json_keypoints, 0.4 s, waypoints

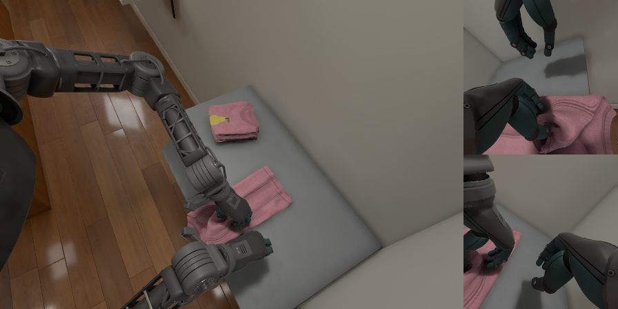R 540 -44 100, 19 7 -98, 91 35 20, 25, tips 15 27 124, 21 66 125, 4 67 126, -12 67 122. L 495 62 26, -11 5 -99, -87 47 12, 34, tips 15 -22 124, 21 -71 125, 4 -72 126, -13 -72 121. Base. Camera 464 -200 816, 6 53 -85, 100 -7 2
{"right": {"points": [517.5, -52.2, 217.0, 520.1, -51.4, 95.0, 560.8, -35.8, 104.1], "thumb": [15.2, 27.0, 124.3], "index": [20.9, 66.2, 125.4], "middle": [3.7, 66.8, 125.8], "ring": [-12.3, 67.0, 121.5]}, "left": {"points": [508.4, 55.6, 145.6, 471.8, 74.9, 29.7, 519.0, 49.3, 23.2], "thumb": [15.2, -22.5, 124.4], "index": [20.9, -71.3, 125.2], "middle": [4.2, -71.7, 125.6], "ring": [-12.9, -72.4, 121.4]}, "base": [0.0, 0.0, 0.000]}

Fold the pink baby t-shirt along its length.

{"right": {"points": [517.5, -52.3, 216.8, 519.9, -51.6, 94.7, 560.9, -35.9, 103.9], "thumb": [15.0, 26.9, 124.1], "index": [20.9, 65.9, 125.3], "ring": [-12.2, 66.2, 121.5]}, "left": {"points": [504.9, 58.4, 145.1, 448.3, 88.1, 31.8, 536.1, 40.3, 20.1], "thumb": [15.2, 3.2, 124.4], "index": [20.9, -98.1, 125.2], "middle": [4.2, -97.0, 125.2], "ring": [-12.4, -97.5, 121.5]}}
